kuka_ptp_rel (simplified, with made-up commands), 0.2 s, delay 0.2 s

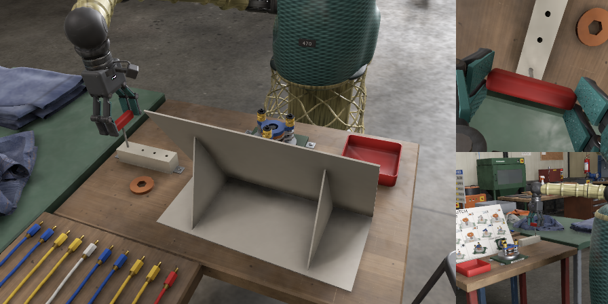R joints 111 42 75 74 110 90 -57, 887 -300 122, 0 10 -99, 100 -2 0, 83. Torso joints 427. Camera 1534 289 658, -71 -34 -62, -38 92 -7

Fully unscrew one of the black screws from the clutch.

GRIP(102.5)
